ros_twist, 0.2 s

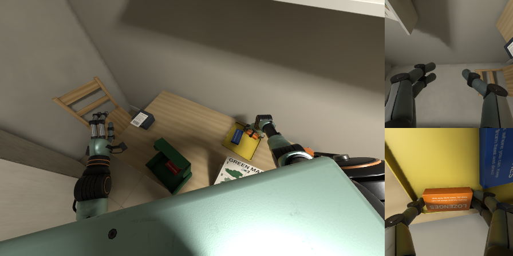R 468 -557 23, 14 -20 -97, 82 57 0, 90, tips 0 -53 146, 12 55 146, -12 53 147. L 470 235 451, 100 -7 4, 4 10 -99, 50, tips 0 34 146, 12 -33 146, -12 -33 146. Base. Camera 118 -17 858, 51 -12 -85, -23 -97 0

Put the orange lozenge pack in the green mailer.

right_twist: {linear: {x: 0.000, y: 0.000, z: 0.000}, angular: {x: 0.00, y: 0.00, z: 0.00}}
right_gripper: {position: 0.082}
right_thumb: {thumb_x: 0.000, thumb_y: 0.000, thumb_z: 0.000}
right_index: {index_x: 0.000, index_y: -0.017, index_z: -0.002}
right_middle: {middle_x: 0.000, middle_y: -0.020, middle_z: 0.000}
left_twist: {linear: {x: 0.000, y: 0.000, z: 0.000}, angular: {x: 0.00, y: 0.00, z: 0.00}}
left_gripper: {position: 0.051}
left_thumb: {thumb_x: 0.000, thumb_y: 0.000, thumb_z: 0.000}
left_index: {index_x: 0.000, index_y: 0.000, index_z: 0.000}
left_middle: {middle_x: 0.000, middle_y: 0.000, middle_z: 0.000}
cmd_vel: {linear: {x: 0.000, y: 0.000}, angular: {z: 0.00}}
